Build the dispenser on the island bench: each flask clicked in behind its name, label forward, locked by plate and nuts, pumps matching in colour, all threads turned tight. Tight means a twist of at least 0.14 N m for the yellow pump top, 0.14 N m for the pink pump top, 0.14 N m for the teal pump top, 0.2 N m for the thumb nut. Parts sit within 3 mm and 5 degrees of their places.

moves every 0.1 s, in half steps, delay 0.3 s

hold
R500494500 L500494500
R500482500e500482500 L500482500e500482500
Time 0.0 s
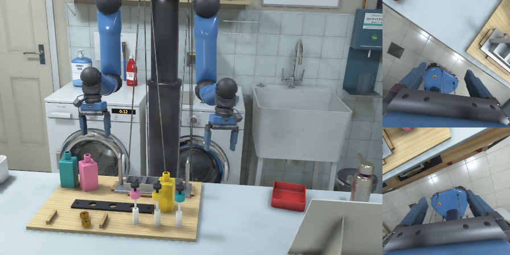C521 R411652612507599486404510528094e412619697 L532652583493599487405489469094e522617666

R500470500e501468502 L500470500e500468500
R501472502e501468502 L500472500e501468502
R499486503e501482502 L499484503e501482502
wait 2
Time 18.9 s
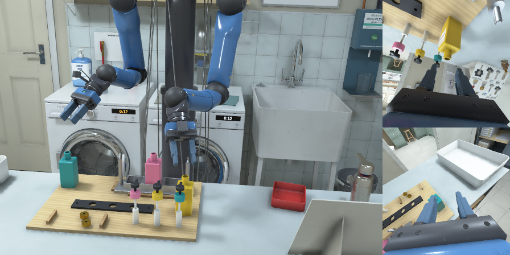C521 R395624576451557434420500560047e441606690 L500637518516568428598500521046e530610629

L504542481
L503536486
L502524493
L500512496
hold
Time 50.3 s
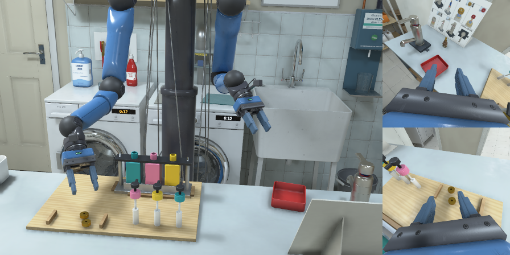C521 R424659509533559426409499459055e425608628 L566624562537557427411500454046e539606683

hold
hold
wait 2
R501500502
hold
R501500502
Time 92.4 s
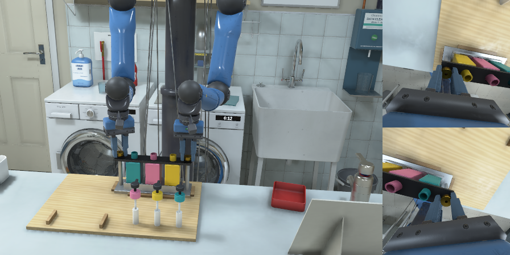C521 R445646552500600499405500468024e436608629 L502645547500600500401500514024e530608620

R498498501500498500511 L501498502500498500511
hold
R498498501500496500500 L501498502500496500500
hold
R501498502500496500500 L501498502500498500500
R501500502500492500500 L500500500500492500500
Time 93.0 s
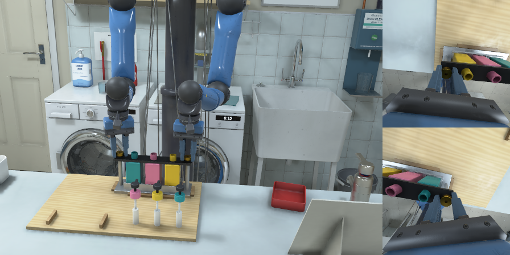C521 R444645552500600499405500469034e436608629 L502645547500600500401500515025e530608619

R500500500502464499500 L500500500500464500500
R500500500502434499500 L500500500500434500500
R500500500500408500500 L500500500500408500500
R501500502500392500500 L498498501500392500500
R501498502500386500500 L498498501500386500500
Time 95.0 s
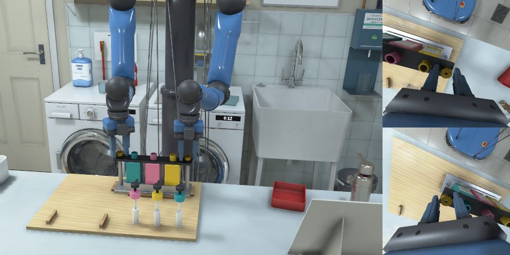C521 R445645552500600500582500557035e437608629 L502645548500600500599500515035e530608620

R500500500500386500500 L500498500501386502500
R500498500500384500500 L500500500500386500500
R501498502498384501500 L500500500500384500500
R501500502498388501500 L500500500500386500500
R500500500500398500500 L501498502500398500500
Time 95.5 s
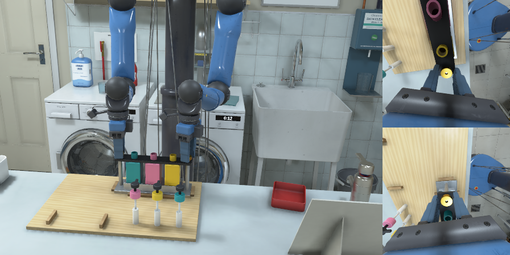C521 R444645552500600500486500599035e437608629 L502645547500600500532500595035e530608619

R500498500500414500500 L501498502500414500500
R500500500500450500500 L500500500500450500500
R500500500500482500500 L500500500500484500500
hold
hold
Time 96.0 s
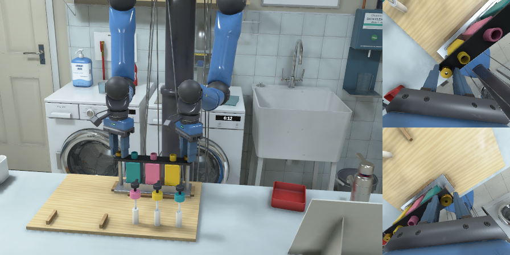C521 R445645552500600500412500547035e436608629 L503645547500600500442500581035e530608619

hold
hold
hold
L500502500
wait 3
R501500502500502500465 L499498503500500500465
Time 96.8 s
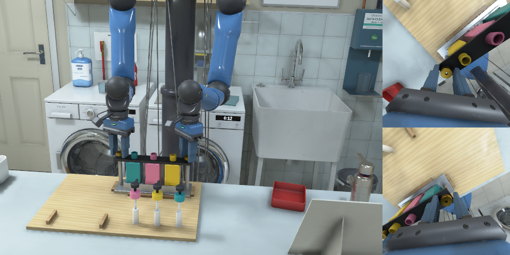C521 R445645552500600500411500545035e436608629 L502645547500600500441500581035e530608620

L499498503500502500500
R499500503501502502500
R498500501501504502500 L500498500500502500500
R500500500 L500500500500504500500
R500500500500508500500 L500498500500508500500
R500500500500534500500 L500498500500534500500
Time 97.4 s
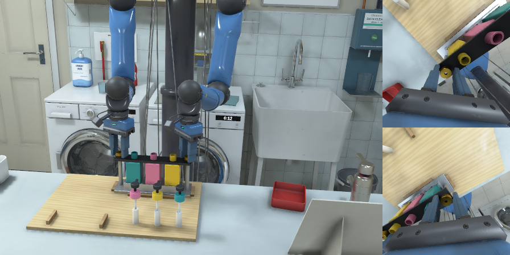C521 R444645552500600500411500546026e437608629 L502645548500600500442500581027e530608620

R500500500500566500500 L500498500500566500500
R500500500500592500500 L500498500500592500500
R500500500500608500500 L500498500500608500500
R498500501500614500500 L500498500500614500500
R498500501500616500500 L498498501500614500500
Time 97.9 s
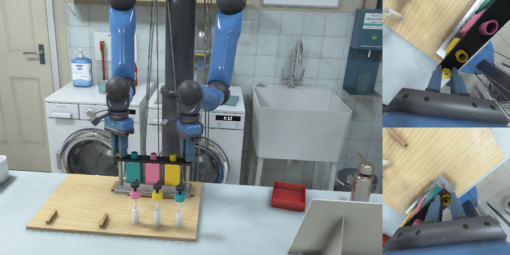C521 R445645552500600500427500569024e437608629 L502645548500600500466500594024e530608620

R500500500500616500500 L498498501500616500500
R500498500500616500500 L500498500500616500500
R500498500500616500500 L500498500500616500500
R500498500500614500500 L500498500500614500500
R500498500500614500500 L500498500500614500500
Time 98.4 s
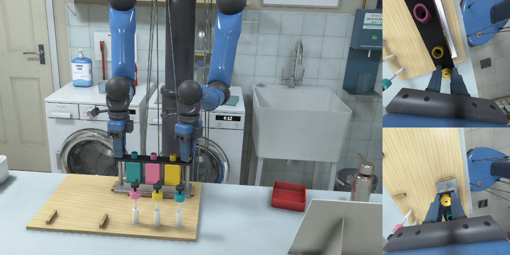C521 R445645552500600500536500593024e437608629 L502645547500600500574500567024e530608620

R500498500500616500500 L501498502500616500500
R500498500500616500500 L499498503500616500500
R498498501500616500500 L499498503500616500500
R498498501500616500500 L499498503500616500500
R500498500500614500500 L501498502500614500500
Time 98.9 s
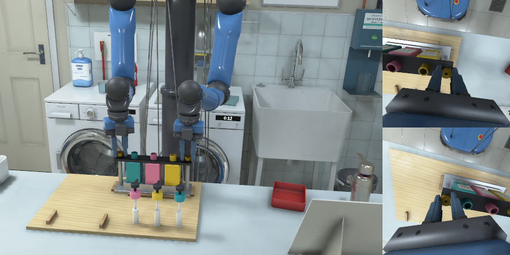C521 R445645552500600500599500511024e436608629 L502645547500600500594500465024e530608620

R500498500500614500500 L501498502500614500500
R500498500500616500500 L500498500500616500500
R500498500500616500500 L500498500500616500500
R500498500500616500500 L501498502500616500500
R500498500500614500500 L501498502500614500500
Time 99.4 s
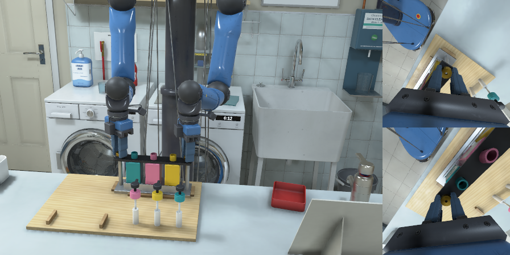C521 R445646552500600500555500416024e436608629 L502645548500600500512500401024e530608620

R498498501500614500500 L501498502500614500500
R498498501500616500500 L500498500500616500500
R498498501500614500500 L500498500500614500500
R500498500500604500500 L500498500500602500500
R500498500500586500500 L500498500500586500500
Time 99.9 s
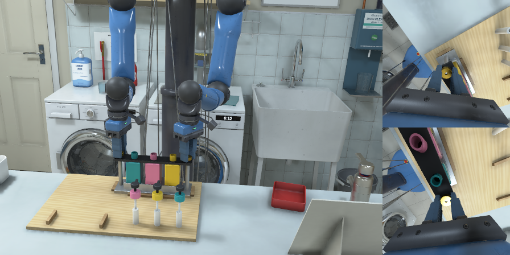C521 R445646552500600500460500408024e436608629 L502646548500600500423500436024e530608620

R500498500500550500500 L501498502500550500500
R500498500500518500500 L501498502500518500500
hold
hold
R498498501500498500511 L500498500500498500511
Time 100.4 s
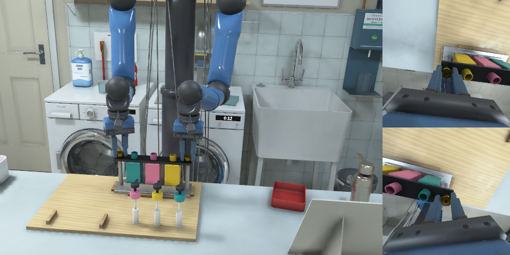C521 R445646552500600500405500468024e437608629 L502646548500600500401500513024e530608620

R498498501500496500500 L500498500500496500500
hold
R500498500500496500500 L500498500500498500500
L500498500500498500500
R501500502500492500500 L501498502500492500500
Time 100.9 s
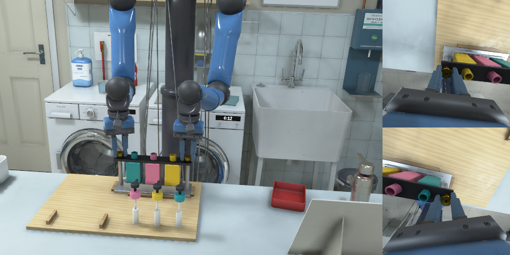C521 R445646552500600500405500468030e437608629 L502646548500600500401500514024e530608620

R501500502500466500500 L501498502500464500500
R501500502500434500500 L500500500500434500500
R500498500500408500500 L500500500500410500500
R500498500500392500500 L498500501500392500500
R500500500500386500500 L498500501500386500500
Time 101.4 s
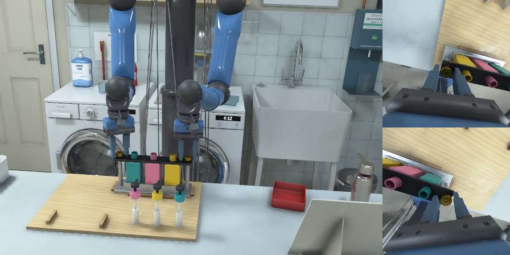C521 R445645552500600499413500450035e437608629 L503645548500600500400500494035e530608620

R500500500500386500500 L500500500500386500500
R500500500500386500500 L501498502500384500500
R500500500500384500500 L501498502500384500500
R501500502500384500500 L500500500500386500500
R501498502500384500500 L500500500500384500500
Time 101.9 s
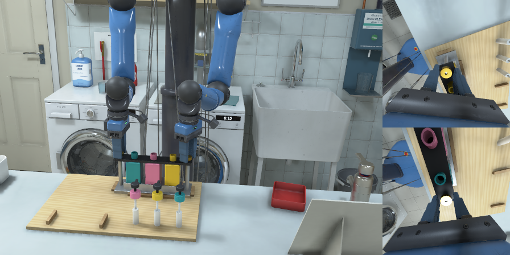C521 R445645552500600500509500400035e436608629 L502645548500600500464500407035e530608620

R500498500500386500500 L500498500500384500500
R500500500500386500500 L500498500500386500500
R498500501501384502500 L500500500500386500500
R498500501500384500500 L500500500500384500500
R500498500500386500500 L500500500500384500500
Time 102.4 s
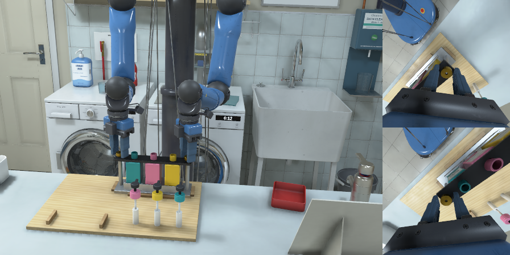C521 R445645552501600500588499453035e436608629 L502645548500600500558500419035e530608620

R501498502500386500500 L500500500500386500500
R501500502500384500500 L500500500498386501500
R500500500500384500500 L500498500498384501500
R500500500500384500500 L501498502501384502500
R500500500500386500500 L501500502501386502500
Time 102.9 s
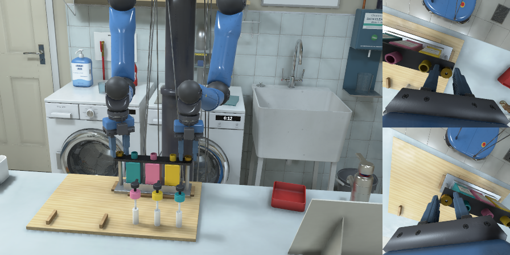C521 R444645552500600500575500566035e436608629 L502645547500600500597500525035e530608620

R500500500500386500500 L500500500500384500500
R500498500500384500500 L500500500500384500500
R500498500500384500500 L500498500500386500500
R501500502500388500500 L500498500500388500500
R501500502500398500500 L500500500500398500500
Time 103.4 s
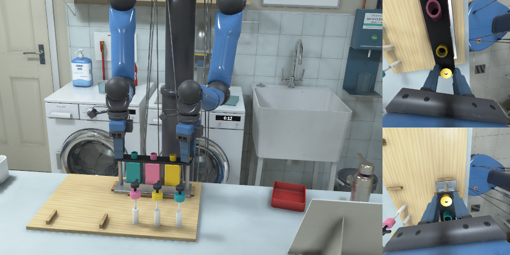C521 R444645552500600500486500599035e437608629 L502645548500600500531500595035e530608620

R500498500500414500500 L500500500500414500500
R500498500499448498500 L500500500500448500500
R500500500
R500500500500498500500
hold
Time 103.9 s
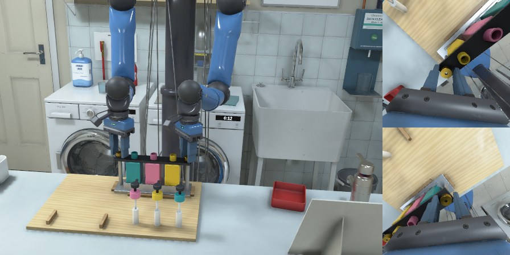C521 R445645552500600500412500548035e437608629 L502645547500600500443500582035e530608620

R500500500500500500465 L501498502500500500465
R500500500500502500500
L500500500500502500500
R501498502500504500500 L500500500500504500500
hold
R500500500500502500500 L498500501500502500500
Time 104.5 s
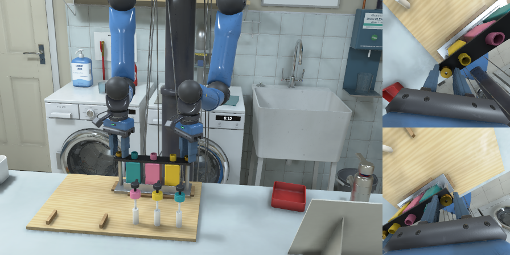C521 R444645552500600500411500546035e437608629 L502645548500600500441500581027e530608620

R500500500500508500500 L498500501500508500500
R500500500500536500500 L500500500500536500500
R500500500500566500500 L498500501500566500500
R500500500500590500500 L498500501500592500500
R500500500501606502500 L498500501500608500500
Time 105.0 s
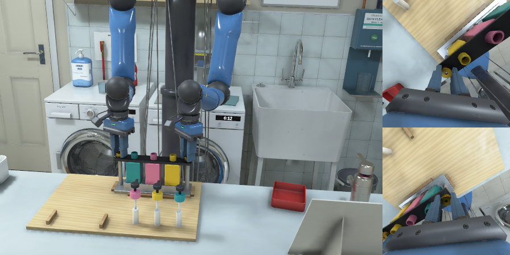C521 R445645552500600500415500553024e437608629 L503645548500600500447500585024e530608620

R500500500501614502500 L498500501500614500500
R500500500500616500500 L498498501500614500500
R500498500500616500500 L498498501500614500500
R500498500500614500500 L498498501500616500500
R500498500500614500500 L499498503500616500500
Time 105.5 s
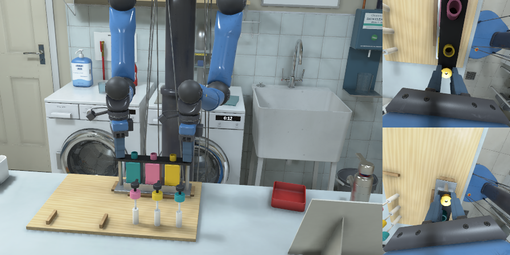C521 R445645552500600500481500598024e437608629 L503645547500600500527500596024e530608620

R500498500500616500500 L499498503500614500500
R500498500500616500500 L499498503500614500500
R500498500500616500500 L499498503500616500500
R500498500500616500500 L499498503500616500500
R500498500500614500500 L499498503500616500500
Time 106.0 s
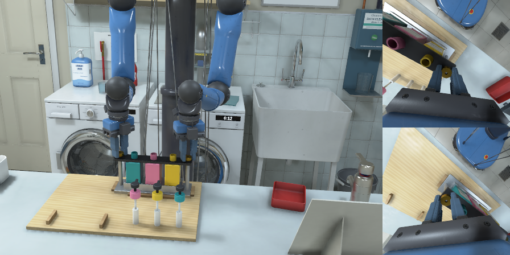C521 R445645552500600500579500561024e437608629 L502645547500600500598500521024e530608620

R500498500500614500500 L501498502500614500500
R500498500500616500500 L501498502500612500500
R500498500500616500500 L501498502500602500500
R500498500500614500500 L501498502500590500500
R500498500500614500500 L501498502500574500500
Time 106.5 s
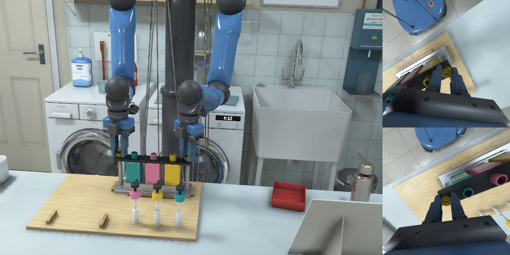C521 R445645552500600500591500458024e436608629 L502645547500600500563500422024e530608620

R500498500500614500500 L501498502500560500500
R500498500500604500500 L501498502500552500500
R500498500500590500500 L501498502500552500500
R500498500500572500500 L501498502500554500500
R500498500500560500500 L501498502500550500500
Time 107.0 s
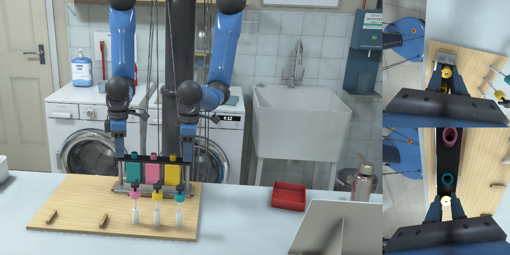C521 R445645552500600500494500400024e437608629 L502645548500600501484500401024e530608619

R500498500500554500500 L500498500500532500500
R500498500500550500500
R500498500500538500500 L500498500500506500500
R500498500500526500500
R500498500500522500500
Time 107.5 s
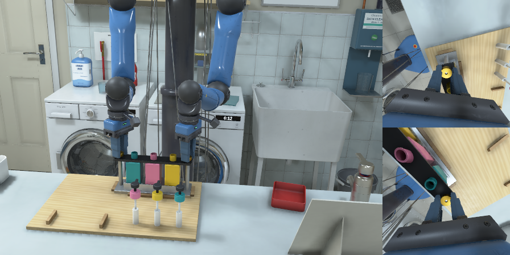C521 R445646552500600500441500419024e437608629 L502645548500600500450500413024e530608619

R500498500500520500500
R500498500500520500500
R500498500500520500500
hold
hold
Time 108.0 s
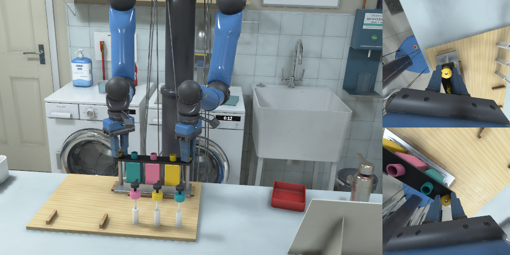C521 R445646552500600500422500437024e437608629 L502645548500600501449500414024e530607619

R498498501500506500522 L501498502500502500515
R500498500
hold
hold
hold
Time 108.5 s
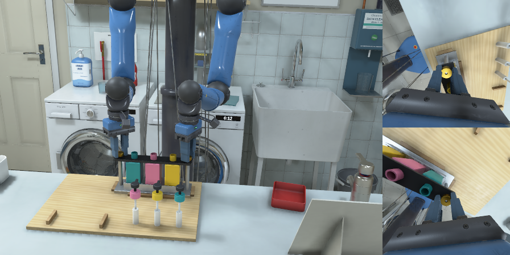C521 R445646552500600500418500442024e437608629 L502645548500600500449500414024e530608619

R501500502500500500500
hold
hold
hold
hold
L500498500
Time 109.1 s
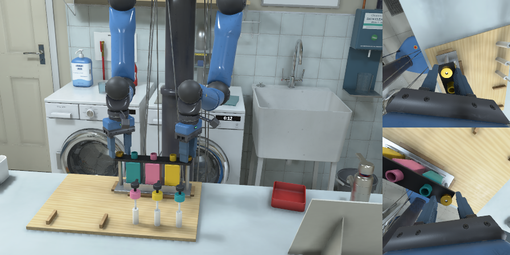C521 R445645552500600500417500444046e437608629 L502645548500600501448500414039e530608619

R500494500495500498500 L499494498494502502500
R501488497489498494500 L501488497488502502500
R503478497484490493500 L509478501481502501500
R502470495480480493500 L520466503476506499500
R503462492477464496500 L536452505470510494500
R505454490477450500500 L552444508466514490500
R505450492477436507500 L572442513467518481500
